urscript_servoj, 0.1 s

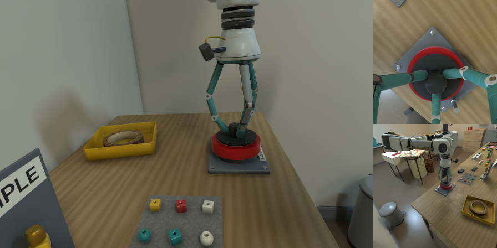R joints 115 46 -104 116 -80 84 -77, 445 -118 72, 0 0 -100, 82 -57 0, 30, tips 0 -20 199, 19 10 199, -18 13 199. Torso joints 250. Base. Camera 184 257 270, 70 -62 -37, -68 -73 -8
servoj([2.0147, 0.7952, -1.8218, 2.0175, -1.3928, 1.4580, -1.3489])
rq_move(212)
set_thumb([0.000, -0.020, 0.199])
set_index([0.019, 0.010, 0.199])
set_middle([-0.018, 0.013, 0.199])
set_torso([0.250])
set_base([0.000, 0.000, 0.0000])

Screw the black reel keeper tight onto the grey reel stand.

servoj([2.0348, 0.7901, -1.8613, 2.0148, -1.3839, 1.4337, -0.6586])
rq_move(233)
set_thumb([0.000, -0.008, 0.195])
set_index([0.000, 0.004, 0.193])
set_middle([-0.001, -0.001, 0.192])
set_torso([0.253])
set_base([0.000, 0.000, -0.0001])
